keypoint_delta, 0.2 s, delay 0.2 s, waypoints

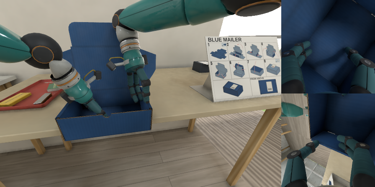R 4 175 328, 23 91 -34, -37 40 84, 49, tips 0 -32 145, 12 31 146, -12 36 147. L -144 239 336, 28 90 33, 69 5 -72, 89, tips 0 53 145, 12 -54 147, -12 -52 147. Base. Head -11 26. Camera 1060, 0 44 90, 100 0 0

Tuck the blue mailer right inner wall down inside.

R503517507506494490499505516t500492501i500509500m500505500 L493519498503500490496505497t500500501i500500500m500495500 B501500500
